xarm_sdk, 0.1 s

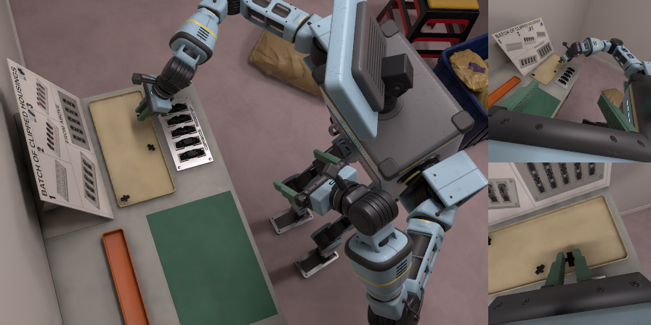R 573 -409 73, 50 -12 -86, -24 -97 0, 18. L 414 79 458, 15 -83 -54, -98 -19 2, 110. Base. Camera 891 389 1515, -32 -32 -89, -86 49 13
right.set_servo_cartesian([572.7, -409.1, 73.3, -179.7, -31.2, -13.8])
right.set_gripper_position(139)
left.set_servo_cartesian([414.0, 78.5, 458.3, 177.6, -57.1, -76.9])
left.set_gripper_position(850)
base.move(0.0, 0.0, 0.0)

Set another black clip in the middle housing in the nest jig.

right.set_servo_cartesian([541.6, -384.9, 79.3, -179.7, -31.2, -12.3])
right.set_gripper_position(92)
left.set_servo_cartesian([414.0, 78.6, 458.3, 177.6, -57.1, -77.0])
base.move(-0.2, 0.0, 0.0)
